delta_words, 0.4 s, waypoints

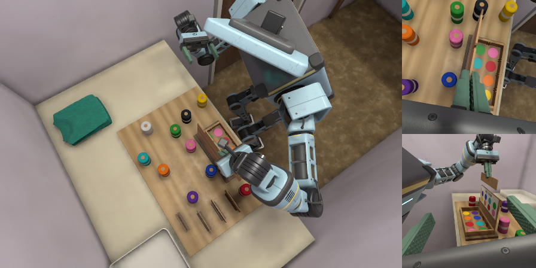R 22 808 606, 39 -3 -92, -88 -28 -37, 110. L 86 807 214, -30 85 44, 83 0 57, 2. Base. Camera 1051, 1 94 33, 100 -1 0

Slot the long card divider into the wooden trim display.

R right 0 L right 28 down 55 away 64 tipaway 0 close 2 B500500500
